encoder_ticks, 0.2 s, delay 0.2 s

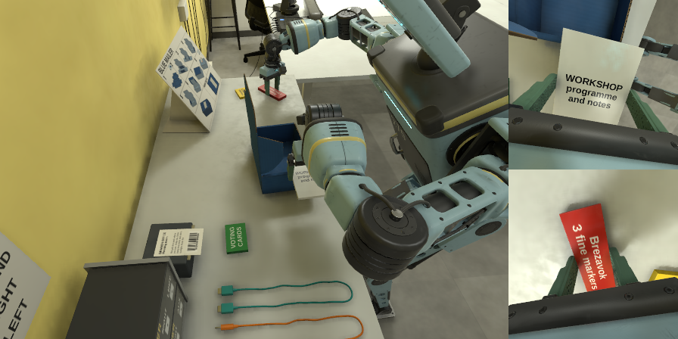R joints 123 86 -108 89 -89 77 -125, 422 -598 818, 0 0 -100, 79 61 0, 48. L joints 127 30 -92 123 -84 78 6, 385 51 930, -1 -17 -99, -100 -6 2, 104. Torso joints 373. Base. Camera 562 624 1527, -3 -71 -70, -100 6 -3
3452,3026,824,3057,1032,2919,622,48,3492,2393,1002,3449,1096,2939,2116,104,373,0,0,2048

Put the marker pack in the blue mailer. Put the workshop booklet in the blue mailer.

3456,3029,827,3059,1032,2923,621,37,3490,2189,1005,3254,1093,2935,2127,91,371,0,0,2048
